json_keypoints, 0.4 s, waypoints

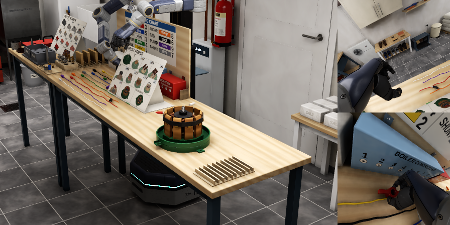R 290 -49 23, 0 0 -100, -88 48 0, 14, tips 15 26 124, 15 65 125, 7 45 63, -10 42 56, -22 42 51. L 544 416 352, 0 -26 -96, -100 0 0, 31, tips 15 -15 124, 15 -78 125, 6 -43 74, -10 -41 66, -21 -39 60. Base. Camera 1664 2620 979, -50 -78 -37, -84 54 -1
{"right": {"points": [290.3, -49.3, 143.0, 305.1, -57.6, 23.0, 275.2, -41.4, 23.0], "thumb": [15.5, 26.1, 124.1], "index": [15.1, 64.8, 125.2], "middle": [6.7, 45.4, 62.6], "ring": [-10.2, 42.4, 56.2], "little": [-21.8, 41.6, 51.3]}, "left": {"points": [543.4, 448.2, 468.2, 518.2, 416.4, 352.4, 569.2, 416.5, 352.5], "thumb": [15.0, -14.9, 123.9], "index": [15.0, -78.3, 125.2], "middle": [6.3, -43.3, 74.0], "ring": [-9.7, -40.7, 65.6], "little": [-21.2, -38.9, 59.6]}, "base": [0.0, 0.0, 0.000]}

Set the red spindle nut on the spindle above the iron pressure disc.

{"right": {"points": [362.7, -22.0, 218.1, 369.7, -30.7, 98.2, 357.8, -14.1, 98.0], "thumb": [17.1, 45.7, 118.1], "index": [18.4, 44.8, 118.2], "middle": [6.7, 45.0, 63.0], "ring": [-10.6, 42.0, 56.7], "little": [-21.4, 41.6, 51.3]}, "left": {"points": [543.5, 448.2, 468.1, 518.3, 416.5, 352.4, 569.3, 416.6, 352.4], "thumb": [15.1, -15.3, 123.8], "index": [14.9, -77.9, 125.2], "middle": [6.3, -43.3, 73.7], "ring": [-9.8, -40.6, 65.1], "little": [-20.7, -38.9, 58.9]}}
